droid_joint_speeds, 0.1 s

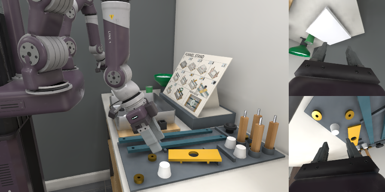R joints 29 17 39 125 -3 -31 1, 358 -351 117, 44 -22 -87, 46 89 1, 56. L joints 45 10 33 129 1 -28 0, 312 445 170, 40 42 -82, -72 69 0, 62. Torso joints 766. Base. Camera 192 -804 406, 26 92 -30, 96 -27 -1

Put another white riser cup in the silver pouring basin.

[0.03, 0.08, 0.04, -0.06, -0.03, -0.06, 0.00, 0.40, 0.00, -0.01, 0.00, 0.01, 0.00, 0.00, 0.00, 0.34, 0.000, 0.000, 0.000, 0.00]
